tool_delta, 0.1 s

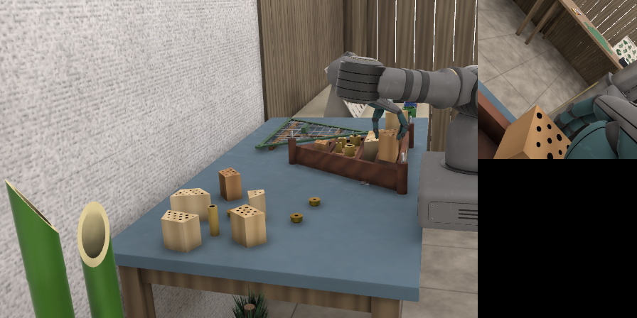R 378 355 1319, 0 100 1, 94 0 -35, 42, tips 13 11 105, 20 65 105, 5 65 105. Base. Camera 491, -2 28 96, 100 8 0

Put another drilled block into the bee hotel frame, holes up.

R499501501500499499485t502523496i499488498m500490498 B500500500
